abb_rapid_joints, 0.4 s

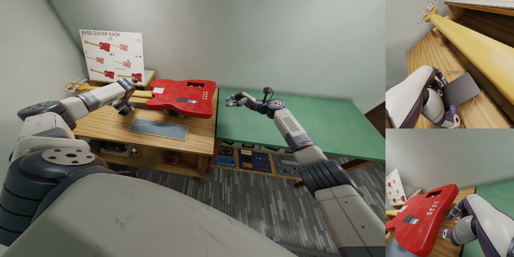R joints 59 8 -56 45 116 -45 -1, 680 93 968, -34 85 -41, 93 37 0, 10, tips 15 29 125, 16 65 125, 6 44 74, -10 40 66, -21 39 59. L joints 37 70 -50 71 44 -80 105, 467 673 850, 3 -4 -100, 17 -98 5, 30, tips 15 -16 109, 16 -77 110, 7 -45 63, -10 -41 57, -22 -41 52. Torso joints 737. Base. Head 26 53. Camera 117 33 1440, 54 26 -80, 44 -90 0
T_ROB_R: MoveAbsJ [58.6,8.4,-56.2,45.4,115.7,-44.7,-0.8], vmax, fine, tool0;
T_ROB_R: g_MoveTo 10.0;
T_ROB_R: Set_thumb [14.9,29.2,124.6];
T_ROB_R: Set_index [15.6,64.6,125.3];
T_ROB_R: Set_middle [6.2,43.9,74.2];
T_ROB_R: Set_ring [-9.8,40.1,65.8];
T_ROB_R: Set_little [-21.4,39.0,59.3];
T_ROB_L: MoveAbsJ [36.8,70.1,-50.2,71.4,43.6,-79.7,105.5], vmax, fine, tool0;
T_ROB_L: g_MoveTo 30.1;
T_ROB_L: Set_thumb [15.3,-15.9,109.4];
T_ROB_L: Set_index [15.6,-77.1,109.9];
T_ROB_L: Set_middle [6.7,-44.9,62.8];
T_ROB_L: Set_ring [-9.6,-40.9,57.1];
T_ROB_L: Set_little [-21.5,-40.7,51.8];
Set_torso [736.6];
Set_base [0.0,0.0,0.0];
Set_head [26.0,53.0];

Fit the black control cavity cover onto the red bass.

T_ROB_R: MoveAbsJ [58.6,8.3,-56.2,45.2,115.7,-44.8,-0.9], vmax, fine, tool0;
T_ROB_R: g_MoveTo 10.3;
T_ROB_R: Set_thumb [14.8,29.3,124.7];
T_ROB_R: Set_index [14.6,64.4,126.0];
T_ROB_R: Set_middle [6.1,43.8,74.1];
T_ROB_R: Set_ring [-9.8,40.1,65.9];
T_ROB_R: Set_little [-21.3,39.0,59.4];
T_ROB_L: MoveAbsJ [35.6,80.3,-48.0,95.0,42.0,-80.7,106.8], vmax, fine, tool0;
T_ROB_L: g_MoveTo 15.1;
T_ROB_L: Set_thumb [15.2,-18.4,109.1];
T_ROB_L: Set_index [15.6,-75.4,109.8];
T_ROB_L: Set_middle [6.7,-45.0,62.7];
T_ROB_L: Set_ring [-10.0,-42.9,55.7];
T_ROB_L: Set_little [-21.4,-41.3,51.3];
Set_base [-0.1,0.2,0.0];
Set_head [25.8,53.0];
